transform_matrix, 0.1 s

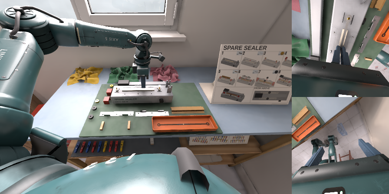R 337 -341 305, 0 1 -100, 0 -100 -1, 110. L 503 167 105, 0 -1 -100, -94 -34 0, 5. Base. Head 18 45. Camera 107 25 438, 67 22 -71, 31 -95 0
right matrix: 1.000 0.000 -0.001 0.337 0.000 -1.000 0.006 -0.341 -0.001 -0.006 -1.000 0.305; gripper: 0.110
left matrix: 0.337 -0.942 0.005 0.503 -0.942 -0.337 -0.008 0.167 0.009 -0.002 -1.000 0.105; gripper: 0.005
base: 0.000 0.000 0.000
head: 0.313 0.784

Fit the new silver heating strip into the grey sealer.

left matrix: 0.337 -0.942 0.005 0.503 -0.942 -0.337 -0.008 0.165 0.010 -0.002 -1.000 0.102; gripper: 0.000
head: 0.312 0.783
